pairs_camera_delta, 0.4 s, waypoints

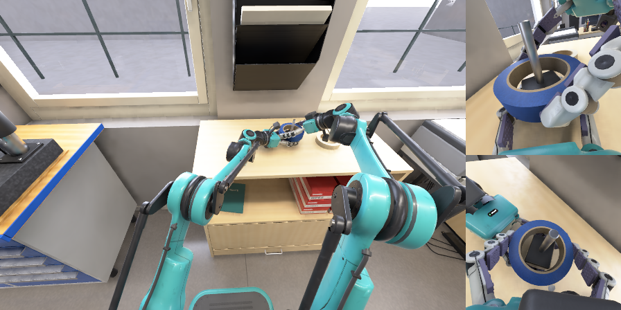R 267 -116 837, -48 8 87, 73 -50 46, 108. L 292 -86 865, 90 -7 42, 37 63 -68, 67. Camera 967, 0 -73 -69

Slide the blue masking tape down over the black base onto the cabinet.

R: position x=+3 y=+4 z=+3 rotation rx=-3.1 ry=+0.4 rz=+1.8 grip=-10 | L: position x=-1 y=+3 z=+4 rotation rx=+0.6 ry=+2.2 rz=+1.3 grip=-11
